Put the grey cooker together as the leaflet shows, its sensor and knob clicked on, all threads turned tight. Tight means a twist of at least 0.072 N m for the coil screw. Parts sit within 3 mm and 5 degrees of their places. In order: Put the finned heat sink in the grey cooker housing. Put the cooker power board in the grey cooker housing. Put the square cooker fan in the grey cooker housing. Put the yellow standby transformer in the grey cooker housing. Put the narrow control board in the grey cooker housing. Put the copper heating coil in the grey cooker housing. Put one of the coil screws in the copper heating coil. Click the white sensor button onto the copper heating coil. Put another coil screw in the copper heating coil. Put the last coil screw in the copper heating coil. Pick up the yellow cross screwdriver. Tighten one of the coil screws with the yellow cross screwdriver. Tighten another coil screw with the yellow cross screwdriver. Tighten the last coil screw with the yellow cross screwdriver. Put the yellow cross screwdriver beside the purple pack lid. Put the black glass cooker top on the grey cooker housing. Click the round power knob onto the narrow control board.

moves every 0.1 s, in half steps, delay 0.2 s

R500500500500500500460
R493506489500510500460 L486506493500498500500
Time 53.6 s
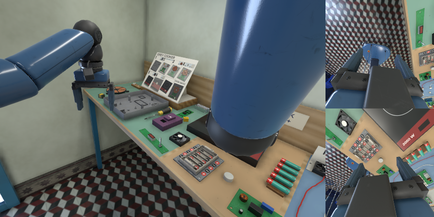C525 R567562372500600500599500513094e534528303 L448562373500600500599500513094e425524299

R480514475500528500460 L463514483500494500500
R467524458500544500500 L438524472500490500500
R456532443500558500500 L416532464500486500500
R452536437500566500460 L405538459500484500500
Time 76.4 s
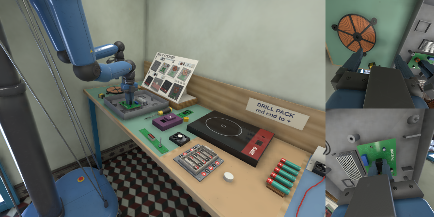C525 R455604481500600501425501434017e429535405 L428582533500600500566500425094e367535482

R500500498
hold
hold
hold
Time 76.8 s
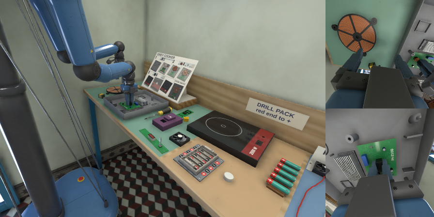C525 R455604481500600501425501434017e429535405 L427582533500600500566500425094e367535482

hold
hold
R500500498
hold
hold
R500500498500500500510
R500500498502500500507
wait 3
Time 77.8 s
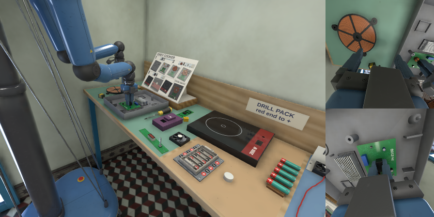C525 R454604481500600501425501434017e429535404 L427582533500600500566500425094e367535482

hold
R500498500500500500500
hold
R500484502
R500456500500502500500
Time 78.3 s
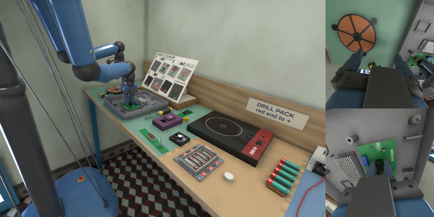C525 R455604480500600501425501434024e429535404 L428582533500600500566500425094e367535482

R502430496500506500540
R509412489498512502540
R524420474498518502540
R543446455498526500540
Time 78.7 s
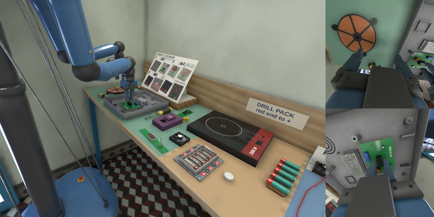C525 R455593480500600501423501437024e429535403 L428582533500600500566500425094e367535482

R561472434498534500540
R574490421500538500540
R580500415500540500531
R582502413498542500500
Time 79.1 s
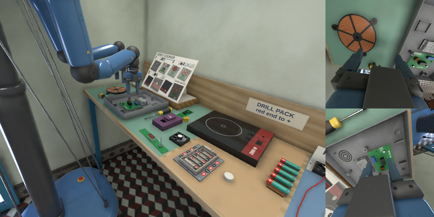C525 R466583469500600501411500455060e428536397 L427582533500600500566500425094e367535482

R582502413498542500500
R582500415500542500500
R580500413498542500500
R580502413498542498500
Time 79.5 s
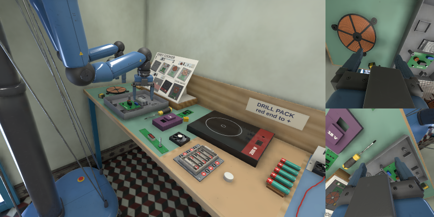C525 R483583450499600501401499485084e428536393 L428582533500600500566500425094e367535482

R582502413498542498500
R584502414498542500500
R584500414498542500500
R582500413498542498500
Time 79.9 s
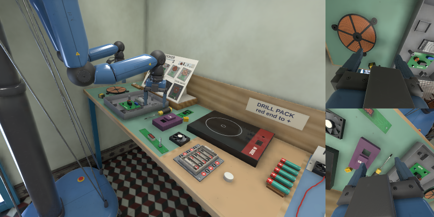C525 R501583431499600501401499517084e433536393 L427582533500600500566500425094e367535482

R580504415498542498500
R580510417498540500500
R569524429498538500500
R552542445498534500500
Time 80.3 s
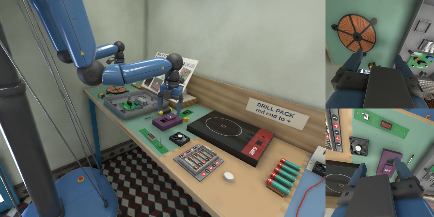C525 R519584412499600501412499547084e443534393 L428582533500600500566500425094e367535482

R537552462498530498500
R526548476500524498500
R515534485500514498500
hold
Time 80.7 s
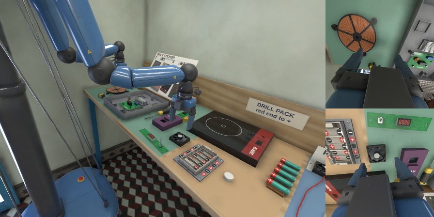C525 R529593402499600501426499567084e450532391 L428582533500600500566500425094e367535482

R500502498
R500500500500500500500
R500500500
hold
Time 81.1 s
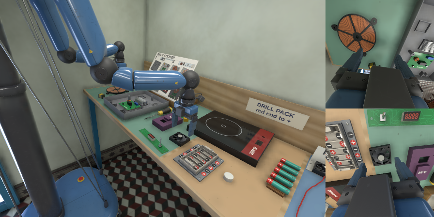C525 R530596400500600501428499570084e451532391 L428582533500600500566500425094e367535482

hold
hold
R500500502
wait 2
R500498500
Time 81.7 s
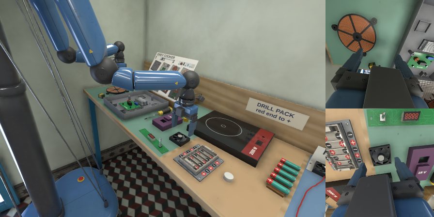C525 R530596400500600501428499570084e451532391 L428582533500600500566500425094e367535482

hold
R500502500
R496512500498502500500
R494520502
R492522501
R494522502
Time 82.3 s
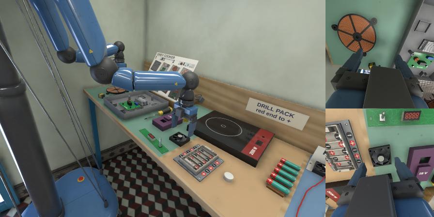C525 R530599401500600500429500570084e451532392 L428582533500600500566500425094e367535482

R496532500
R498538500
R500534500
R502524500500500498482
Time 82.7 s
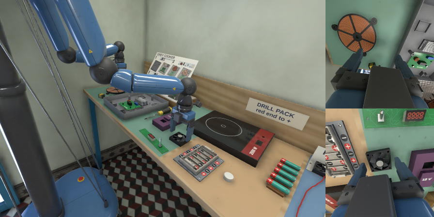C525 R529606401499600500429500570084e451532392 L427582533500600500566500425094e367535482

R500512500
hold
R498500500
hold
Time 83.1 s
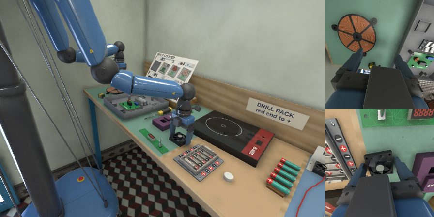C525 R529609401500600500429500570083e451532392 L428582533500600500566500425094e367535482

hold
hold
R500500500500500500496
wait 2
R500494500
R500470500500498500500
R500440500500496500500
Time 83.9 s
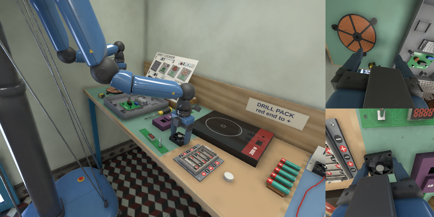C525 R529608401500600500429500570069e451532392 L428582533500600500566500425094e367535482

R498412504500492500500
R495400510500488502500
R488414531500480502500
R480438555500472500500
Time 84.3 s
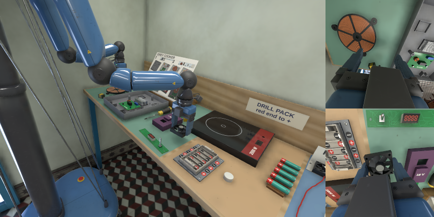C525 R528591402501600500425500566069e449533392 L428582533500600500566500425094e367535482

R472468580500462500500
R465488600500456502500
R460496610500454502500
R460498614500452500500
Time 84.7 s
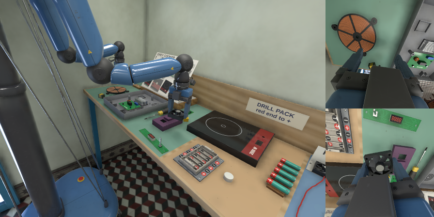C525 R522582421500600499408500539069e446533395 L428582533500600500566500425094e367535482

R460500614502452500500
R460500612502452500500
R460500612502452500500
R460500614500452502500
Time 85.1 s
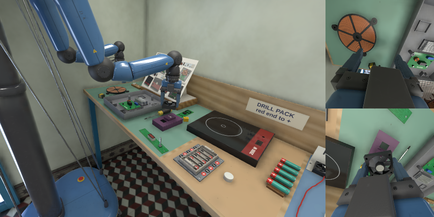C525 R514582443501600499400501508069e446533402 L428582533500600500566500425094e367535482

R462500614500452502500
R462500614502452500500
R460502610502452500500
R463506606502454500500
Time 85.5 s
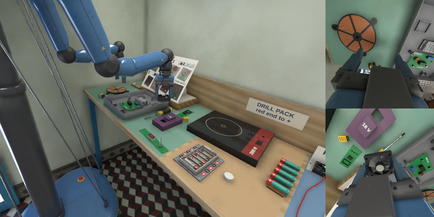C525 R505583468500600499404500472069e448530412 L428582533500600500566500425094e367535482

R470522586502458500500
R477540565502464500500
R485546545502472500500
R490540529500478500500
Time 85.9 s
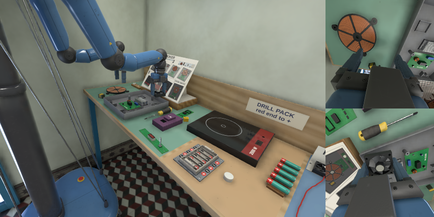C525 R498588487500600499418500443069e450525424 L427582533500600500566500425094e367535482

R495524514500488500500
hold
hold
hold
